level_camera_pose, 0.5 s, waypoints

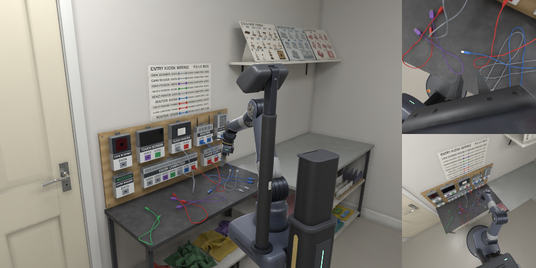R 121 626 1607, -23 97 2, 9 0 100, 31. Base. Camera 820, 0 27 96, 100 0 0
R530656652477597502509500600031 B500500500

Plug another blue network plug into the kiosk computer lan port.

R520670654463592484457499590031
